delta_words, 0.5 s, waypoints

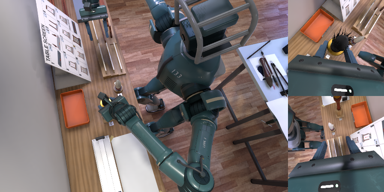R -133 712 569, 19 79 -58, -96 2 -30, 61. L -86 802 278, -42 78 46, 75 1 67, 51. Base. Camera 986, 9 92 37, 99 -10 0

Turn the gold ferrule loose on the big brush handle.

R left 1 L up 1 away 2 tipaway 1 ccw 36 close 9 B501500500
